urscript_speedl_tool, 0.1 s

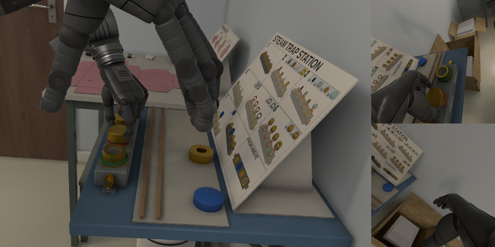R -37 104 261, 0 100 0, 99 0 12, 96, tips 15 -12 123, 21 106 124, 4 106 125, -13 107 122, -28 104 102. L -106 323 648, 0 100 0, -71 -1 70, 26, tips 13 -19 124, 14 -75 125, 6 -45 63, -11 -42 56, -22 -41 51. Base. Camera 386, 5 41 91, 99 -11 0

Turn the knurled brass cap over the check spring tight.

speedl(in_tool([0.000, 0.000, 0.000, 0.00, 0.00, 0.00]), a=5) # right
rq_move(0) # right
set_thumb([0.000, 0.000, 0.000]) # right
set_index([0.000, 0.000, 0.000]) # right
set_middle([0.000, 0.000, 0.000]) # right
set_ring([0.000, 0.000, 0.000]) # right
set_little([0.000, 0.000, 0.000]) # right
speedl(in_tool([0.000, 0.000, 0.000, 0.02, 0.01, 1.29]), a=5) # left
rq_move(227) # left
set_thumb([0.000, 0.000, 0.000]) # left
set_index([0.000, 0.000, 0.000]) # left
set_middle([0.000, 0.000, 0.000]) # left
set_ring([0.000, 0.000, 0.000]) # left
set_little([0.000, 0.000, 0.000]) # left
set_base([0.000, 0.000, 0.00])
